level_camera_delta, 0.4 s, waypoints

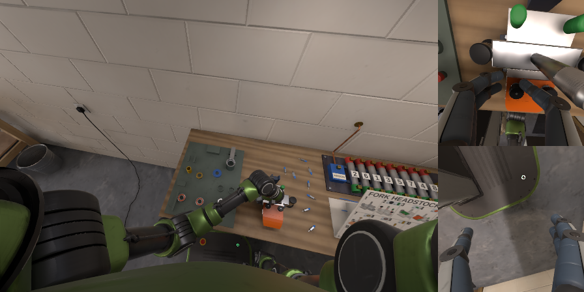R 204 1189 -87, 3 100 8, 37 -9 92, 126, tips 0 -75 146, 12 74 147, -12 74 147. L 228 824 203, 0 100 0, 98 0 -20, 27, tips 0 23 145, 12 -21 146, -12 -22 147. Base. Camera 1726, 0 84 54, 100 0 0

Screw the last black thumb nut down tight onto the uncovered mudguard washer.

R499500499500500500500t500500500i500500500 L509499479500500500501t500500500i500499500m500501499 B500500500
